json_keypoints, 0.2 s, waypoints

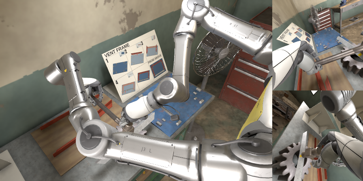R 495 166 197, 37 -7 -93, 47 88 12, 32, tips 13 17 134, 16 84 135, 7 47 80, -11 44 71. L 705 144 176, -26 1 -97, 6 100 -1, 7, tips 16 -33 134, 17 -64 135, 7 -48 68, -11 -46 60. Base. Camera 177 543 834, 44 -58 -68, -79 -61 0
{"right": {"points": [450.5, 173.9, 308.7, 482.4, 142.8, 194.2, 506.6, 188.4, 200.4], "thumb": [13.1, 17.1, 133.7], "index": [16.4, 83.5, 135.4], "middle": [7.0, 47.2, 79.6], "ring": [-10.6, 43.6, 71.1]}, "left": {"points": [735.6, 142.9, 292.3, 705.5, 157.3, 176.3, 703.8, 130.9, 176.5], "thumb": [15.7, -33.3, 134.0], "index": [17.2, -63.6, 134.8], "middle": [7.4, -48.4, 68.2], "ring": [-11.2, -46.3, 60.3]}, "base": [0.0, 0.0, 0.000]}

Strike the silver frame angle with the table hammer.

{"right": {"points": [444.8, 169.2, 308.0, 490.9, 140.2, 198.1, 497.3, 190.8, 199.3], "thumb": [13.1, 18.2, 133.7], "index": [16.3, 84.1, 135.5], "middle": [7.1, 46.8, 79.1], "ring": [-10.6, 43.2, 70.6]}, "left": {"points": [735.8, 141.6, 293.1, 705.6, 154.1, 177.2, 704.4, 134.1, 177.1], "thumb": [19.8, -72.5, 114.9], "index": [24.9, -27.2, 113.9], "middle": [7.3, -48.4, 68.2], "ring": [-11.1, -45.9, 60.4]}, "base": [0.1, 0.0, 0.000]}
